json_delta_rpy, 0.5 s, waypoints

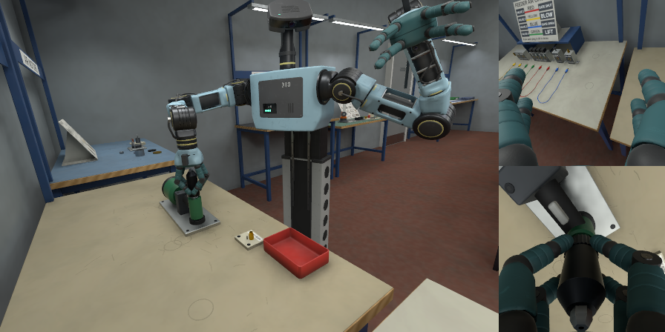R 507 -83 128, 0 0 -100, -62 79 0, 15, tips 19 -16 130, 19 16 130, -19 7 130, -19 -8 129. L 377 457 481, 91 22 -34, 11 -95 -29, 112, tips 19 66 131, 19 -66 131, -19 -66 131, -19 66 131. Base. Camera 948 521 399, -74 -61 -27, -62 78 -6

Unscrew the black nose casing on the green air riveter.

{"right": {"position": {"x": -3.1, "y": -2.6, "z": 3.7}, "rotation": {"roll": 0.2, "pitch": 0.0, "yaw": 73.6}, "grip": 0.01, "thumb": {"thumb_x": -0.8, "thumb_y": 10.5, "thumb_z": -4.2}, "index": {"index_x": 0.0, "index_y": -19.8, "index_z": -8.9}, "middle": {"middle_x": 0.0, "middle_y": -14.0, "middle_z": -7.6}, "ring": {"ring_x": 0.0, "ring_y": 10.9, "ring_z": -5.1}}, "left": {"position": {"x": -1.1, "y": -0.9, "z": 0.8}, "rotation": {"roll": 0.1, "pitch": -0.1, "yaw": 0.0}}, "base": {"forward": -0.1, "left": 0.0, "turn_left": 0.0}}
